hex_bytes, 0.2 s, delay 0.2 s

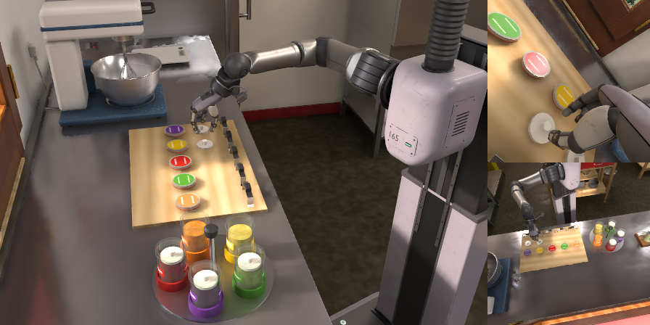R -112 722 1282, 0 100 0, -98 0 -20, 15, tips 13 20 105, 13 58 105, 6 37 62, -8 34 55. Base. Camera 1658, 0 55 84, 100 0 0

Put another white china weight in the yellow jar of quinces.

7FF80F88B800800800D1A800800800800800800800800800800800800800800800
